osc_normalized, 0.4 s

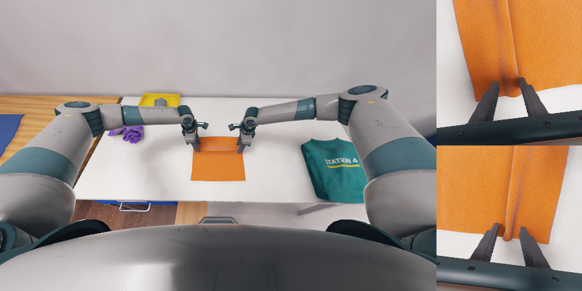R 574 -122 839, 0 11 -99, 100 -1 0, 45. L 584 120 838, 0 -11 -99, -100 1 0, 45. Base. Head 0 57. Camera 127 0 1566, 54 0 -84, 0 -100 0

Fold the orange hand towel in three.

[0.213, 0.025, 0.158, 0.000, -0.072, -0.016, 0.30, 0.181, -0.033, 0.159, 0.004, -0.072, 0.000, 0.30, 0.000, 0.000, 0.000, 0.000, 0.000]
